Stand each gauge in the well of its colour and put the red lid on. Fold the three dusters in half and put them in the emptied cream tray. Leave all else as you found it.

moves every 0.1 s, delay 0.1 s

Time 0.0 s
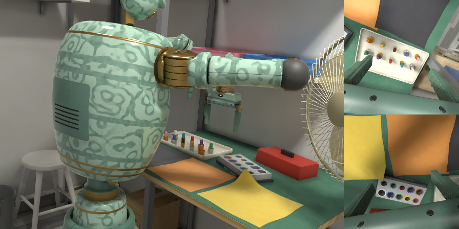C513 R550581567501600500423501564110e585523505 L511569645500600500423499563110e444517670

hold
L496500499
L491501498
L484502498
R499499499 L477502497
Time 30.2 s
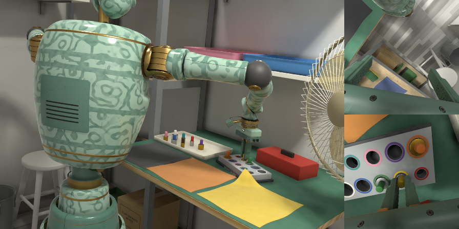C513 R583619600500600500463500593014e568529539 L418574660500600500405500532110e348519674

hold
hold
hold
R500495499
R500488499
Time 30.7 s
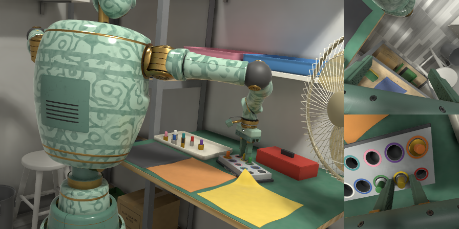C513 R583619600500600500463500593031e568528539 L418574660500600500405500532110e348519674

R500484500
R500485500
R499490500
R499495499
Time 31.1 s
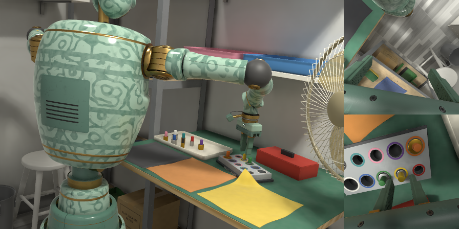C513 R583613600500600500463500593031e568527537 L418574660500600500405500532110e348519674

hold
hold
R500494500
R498489502
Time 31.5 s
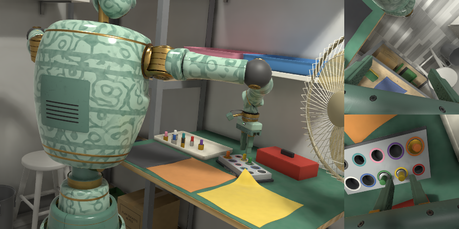C513 R583612600500600500463500593031e567527536 L418574660500600500405500532110e348519674

R491490510500498500500
R484495519500496500500
R478498528500494500500
R474499532500493501500
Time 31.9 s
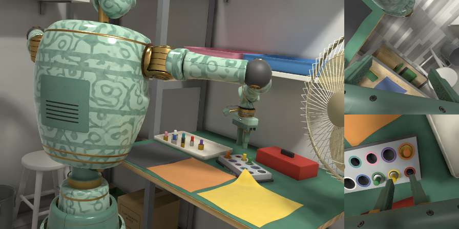C513 R577609608500600500458500591031e569528541 L418574660500600500405500532110e348519674

R473500533500493500500
R472500533500493500500
R472499533500493500500
R472499534500493500500
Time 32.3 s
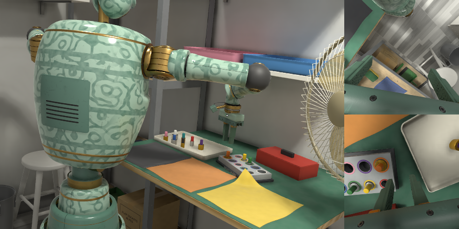C513 R565609622500600500449500586031e572532553 L418574660500600500405500532110e348519674

R472499534500494500500
R473499534500494500500e502506537
R473499533500493500500
R473500533500493501500
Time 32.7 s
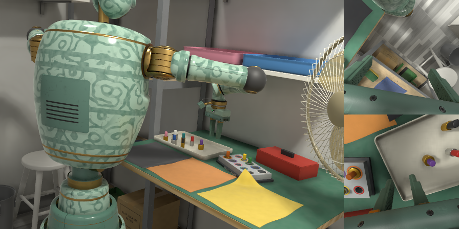C513 R552609636500600500441501581031e572536570 L418574660500600500405499532110e348519674

R475505529500494501500
R480510524501495500500
R488519514501497500500
R494525506
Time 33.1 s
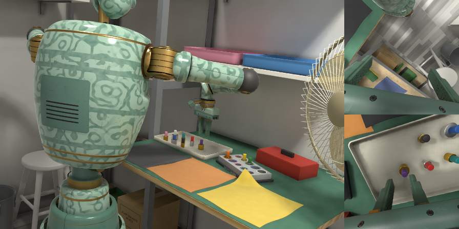C513 R544614646500600500435500576031e569540582 L418574660500600500405500532110e348519674

R499523501
R500517500
R500508499
hold
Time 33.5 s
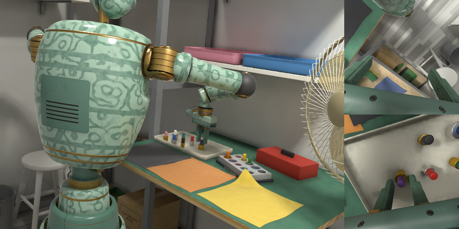C513 R543622646500600500435500576031e568543583 L418574660500600500405500532110e348519674

hold
R500500500500500500469
hold
hold
hold
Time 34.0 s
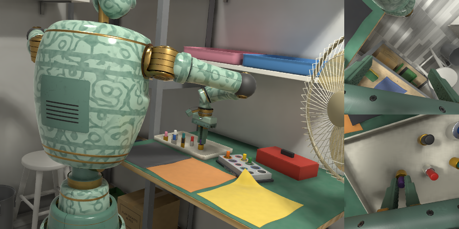C513 R543622647500600500435500576013e568543583 L418574660500600500405500532110e348519674

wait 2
R500493499
R500486499
R500477500
R500472499
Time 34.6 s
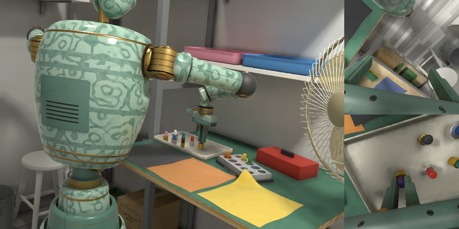C513 R543618646500600500435500576013e569541582 L418574660500600500405500532110e348519674

R502470494
R505473487500502500500
R511483477500504500500
R516494468499506500500
